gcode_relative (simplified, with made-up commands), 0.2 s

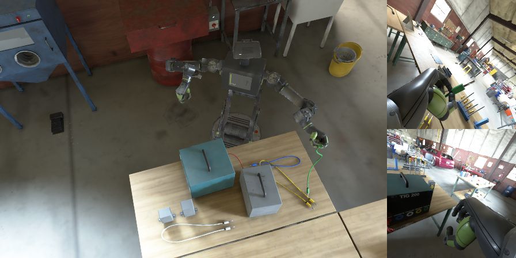R 403 -300 338, 34 24 -91, 91 -34 25, 16, tips 17 25 106, 17 68 107, 6 44 74, -10 40 66, -22 39 59. L 553 583 457, 95 22 -23, 23 -97 2, 0, tips 18 -36 106, 19 -53 108, 7 -45 63, -10 -43 56, -21 -41 51. Base. Camera 1492 265 2040, -46 -22 -86, -35 94 -6

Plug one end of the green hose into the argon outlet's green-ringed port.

T1 G91 G1 X0.0 Y0.0 Z0.0 A0.0 B0.0 C0.0 S15.8
T2 G91 G1 X1.0 Y-4.6 Z46.7 A1.9 B-5.4 C-2.8 S0.0
